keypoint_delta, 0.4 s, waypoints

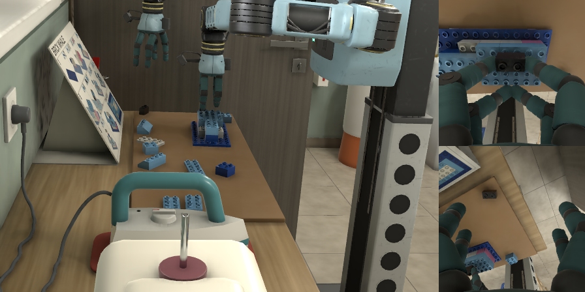R -177 345 1814, 0 100 0, 34 0 94, 105, tips 19 -60 131, 19 61 131, -19 61 131, -19 -61 131. L 0 417 1624, 0 100 0, -7 0 100, 25, tips 19 19 130, 19 -22 131, -19 -5 126, -19 5 126. Base. Camera 506, 2 31 95, 100 -6 0

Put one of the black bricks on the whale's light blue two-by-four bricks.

R500500499512500534488500471t500518500i500482500m500482500r500518500 L497508503504501481502500509t500474489i500542474m500523484r500478484 B500500500
